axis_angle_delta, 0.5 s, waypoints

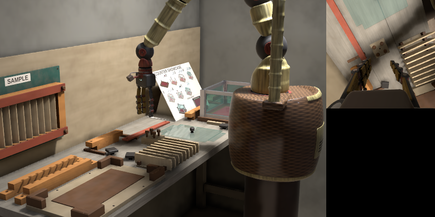R 576 100 1012, 0 -1 -100, -87 49 0, 64. Base. Camera -380 1958 1556, 41 -88 -25, -91 -42 -1

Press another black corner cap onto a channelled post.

position: 7.7 17.8 -8.2; rotation: 0.05 -0.08 -1.00 5.4
base: 0.0 0.0 0.0
